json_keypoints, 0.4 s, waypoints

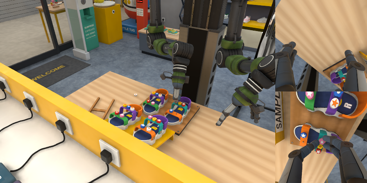R 377 106 95, 0 -1 -100, -93 -36 0, 8, tips 0 -13 145, 12 12 146, -12 12 147. L 415 388 136, 0 0 -100, 71 -71 0, 126, tips 0 75 146, 12 -74 146, -12 -74 146. Base. Camera 1102 439 691, -64 -51 -57, -60 80 -3
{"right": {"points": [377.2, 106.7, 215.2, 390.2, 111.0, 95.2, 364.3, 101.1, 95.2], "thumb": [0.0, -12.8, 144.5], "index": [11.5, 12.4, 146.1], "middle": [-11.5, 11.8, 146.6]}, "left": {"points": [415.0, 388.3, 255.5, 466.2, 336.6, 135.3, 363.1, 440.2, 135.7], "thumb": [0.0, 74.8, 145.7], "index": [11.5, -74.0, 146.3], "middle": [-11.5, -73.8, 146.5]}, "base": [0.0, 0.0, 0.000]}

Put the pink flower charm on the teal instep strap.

{"right": {"points": [379.2, 105.7, 212.7, 386.9, 109.3, 92.5, 368.2, 102.2, 92.8], "thumb": [0.0, -5.3, 141.6], "index": [11.5, 6.5, 144.2], "middle": [-11.5, 5.4, 144.0]}, "left": {"points": [414.9, 388.6, 255.4, 466.1, 336.9, 135.2, 363.1, 440.5, 135.5], "thumb": [0.0, 75.0, 145.7], "middle": [-11.5, -73.8, 146.8]}, "base": [-0.1, -0.2, 0.000]}
